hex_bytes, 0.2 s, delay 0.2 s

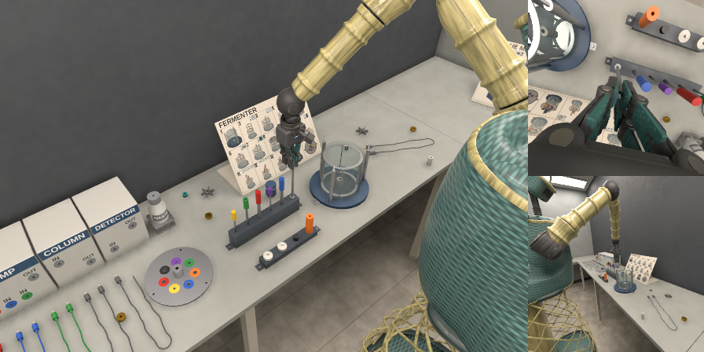R 60 885 1028, 0 100 0, -79 0 -61, 7. Base. Camera 1112, -2 68 73, 100 3 0

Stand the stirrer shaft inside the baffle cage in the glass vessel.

8007ED6B0800800800FF7800800800
